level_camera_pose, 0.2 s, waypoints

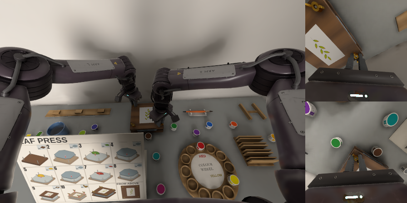R 40 531 331, 0 100 -1, -76 0 -66, 13. L -112 530 465, 6 99 9, -82 0 58, 13. Base. Camera 601, 0 74 68, 100 0 0
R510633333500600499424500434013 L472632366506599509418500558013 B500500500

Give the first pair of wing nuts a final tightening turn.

R510633333500600499425500434042 L472632366506599509418500557042
